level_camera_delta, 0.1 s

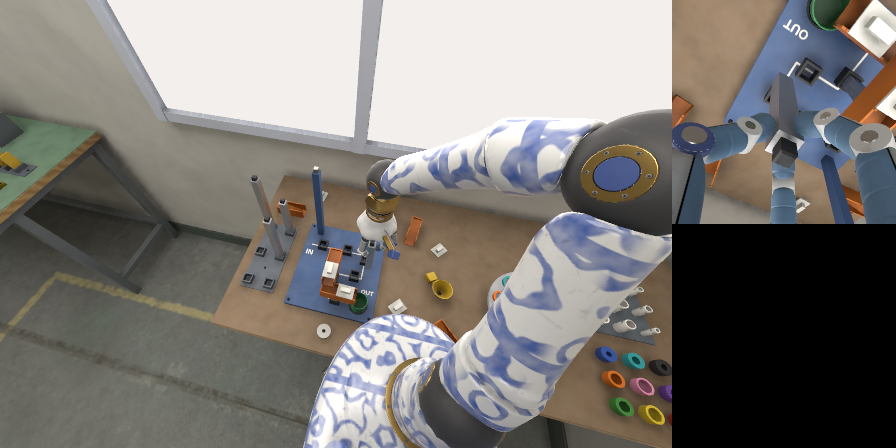R 95 616 354, 1 100 1, -98 0 21, 18, tips 0 -15 145, 15 8 146, -17 9 146. Base. Camera 814, 0 82 57, 100 0 0

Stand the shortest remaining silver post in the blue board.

R473511492500503501485t500505498i488496495m511497496 B500500500
